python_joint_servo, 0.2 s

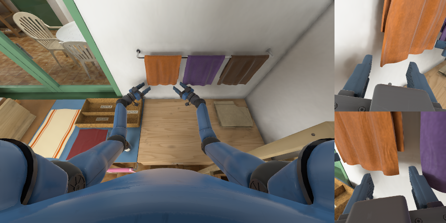R joints 1 22 62 96 -43 -99, 731 -82 1086, 76 66 0, 66 -76 0, 60. L joints 12 24 58 95 -55 -99, 726 163 1087, 73 -68 0, -68 -73 1, 59. Torso joints 817. Base. Head 0 58. Camera 100 0 1729, 53 0 -85, 0 -100 0
right.servo_j([0.026, 0.385, 1.077, 1.683, -0.746, -1.724])
right.gripper.move(0.060)
left.servo_j([0.202, 0.421, 1.019, 1.663, -0.958, -1.722])
left.gripper.move(0.059)
torso.move(0.817)
base.move(0.000, 0.000, 0.000)
head.move(-0.001, 1.012)

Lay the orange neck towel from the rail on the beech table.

right.servo_j([-0.005, 0.444, 0.984, 1.730, -0.721, -1.782])
left.servo_j([0.167, 0.466, 0.948, 1.686, -0.925, -1.757])
